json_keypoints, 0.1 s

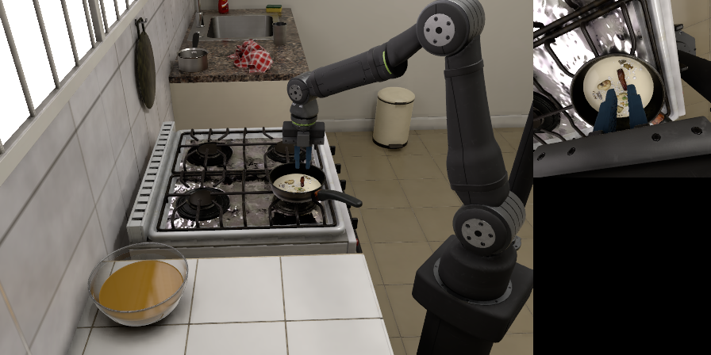R 42 -500 100, 0 0 -100, -62 78 0, 17. Camera 940 223 789, -61 -58 -54, -69 73 -1
{"arm": {"points": [41.9, -500.4, 220.5, 53.5, -514.5, 100.4, 30.4, -485.4, 100.5]}}

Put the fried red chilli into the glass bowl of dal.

{"arm": {"points": [42.7, -499.6, 211.5, 54.5, -514.0, 91.4, 31.0, -484.5, 91.5]}}
